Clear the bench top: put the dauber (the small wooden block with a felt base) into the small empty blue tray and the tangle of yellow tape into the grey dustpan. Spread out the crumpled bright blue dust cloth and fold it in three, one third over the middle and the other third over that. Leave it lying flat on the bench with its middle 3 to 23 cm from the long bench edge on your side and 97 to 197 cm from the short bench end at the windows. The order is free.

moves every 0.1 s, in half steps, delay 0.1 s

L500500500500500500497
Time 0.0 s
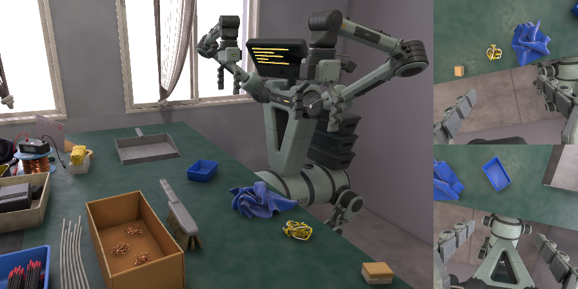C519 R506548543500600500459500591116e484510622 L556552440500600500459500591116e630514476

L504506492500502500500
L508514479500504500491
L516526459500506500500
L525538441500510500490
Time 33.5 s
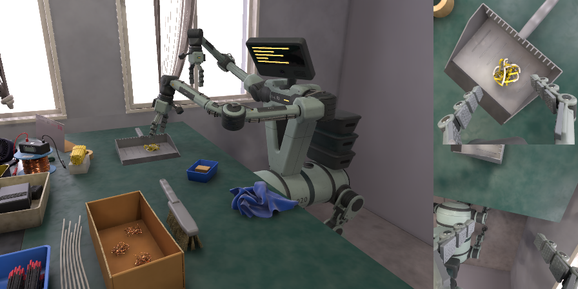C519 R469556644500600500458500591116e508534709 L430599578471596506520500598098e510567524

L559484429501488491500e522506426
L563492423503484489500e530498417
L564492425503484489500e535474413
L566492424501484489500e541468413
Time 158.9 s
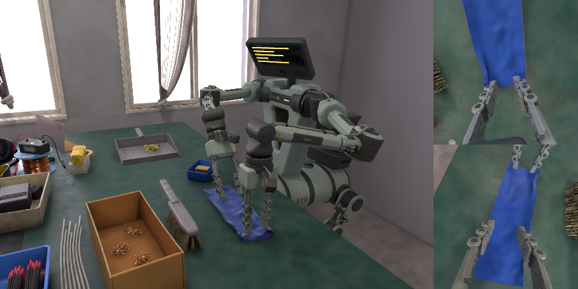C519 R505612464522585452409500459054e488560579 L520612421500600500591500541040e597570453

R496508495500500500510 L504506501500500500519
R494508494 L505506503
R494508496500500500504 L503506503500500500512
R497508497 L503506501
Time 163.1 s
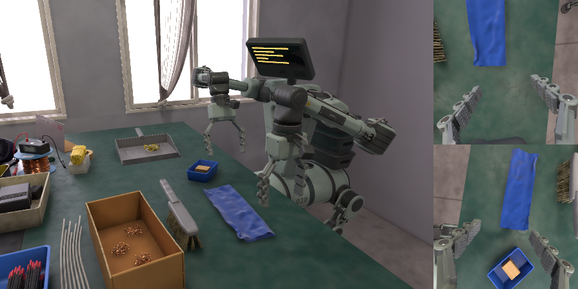C519 R503586494511593466405499469100e478537598 L536589416500600500584500555101e605561454

R503456575516506503509 L534460489500488500509e523462505
R501458569516506503500 L534462487500490500500e525462507
R499464563514506504505 L530464488500492500505e519464507
R499472549511504503500 L523472493500494500500e516472505
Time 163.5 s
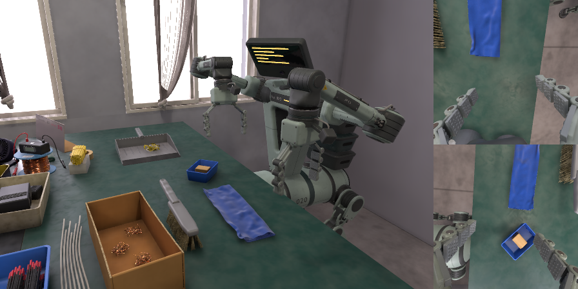C519 R503578508506596474404499473113e477530605 L543581414500600500579500561113e609555454

R500482534509502501500 L517482494500494500500e509484503
R500490515 L508492498e505490503
R501500504 L504498499
hold
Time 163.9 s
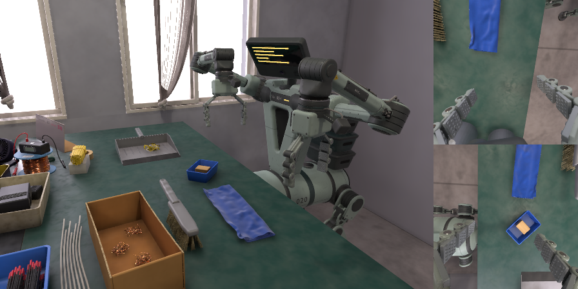C519 R503574516504598479403499475116e477527609 L547576413500600500577500564116e611551455

hold
R500500500
L498500501
hold
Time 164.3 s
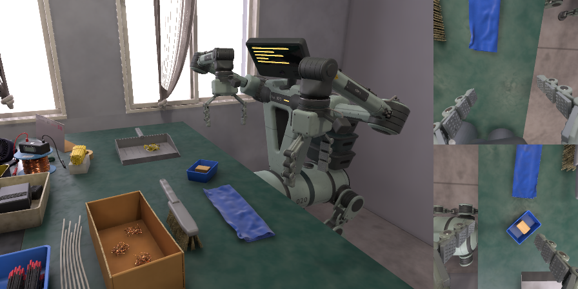C519 R503574516504598480403499475116e478527609 L547576413500600500577500564116e611551455

hold
hold
hold
hold
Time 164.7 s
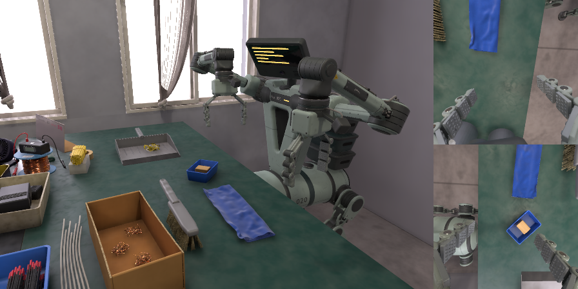C519 R503574516504598480403499475116e478527609 L547576413500600500577500564116e611551455

done
